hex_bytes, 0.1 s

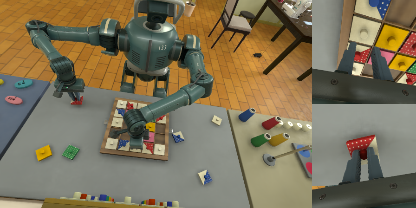R -305 647 447, -1 100 -1, -99 -1 -11, 13. L 30 642 232, 15 99 0, 3 0 100, 29. Base. Camera 704, 13 81 57, 99 -16 0

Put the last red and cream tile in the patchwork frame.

8C172A7E4801800834FFC72983E80A7EB828797BDA800800800
